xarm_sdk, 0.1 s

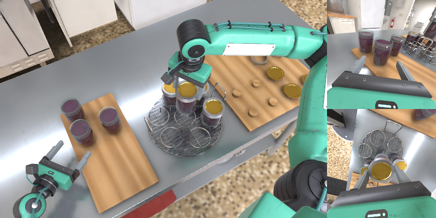R 463 -365 206, 1 0 -100, 99 16 1, 73. L 650 -21 68, 33 -91 -24, -94 -34 0, 92. Base. Camera 194 31 882, 35 -38 -86, -75 -66 -2
right.set_servo_cartesian([462.7, -364.7, 206.0, 179.6, -0.2, 99.2])
right.set_gripper_position(564)
left.set_servo_cartesian([649.9, -20.7, 67.6, -179.0, -76.3, -71.3])
left.set_gripper_position(714)
base.move(0.0, 0.0, 0.0)

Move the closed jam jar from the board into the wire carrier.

right.set_servo_cartesian([462.3, -364.7, 169.7, 179.7, -0.2, 99.2])
right.set_gripper_position(490)
left.set_servo_cartesian([649.7, -20.7, 67.7, -179.0, -76.3, -71.3])
base.move(0.0, -0.1, 0.0)
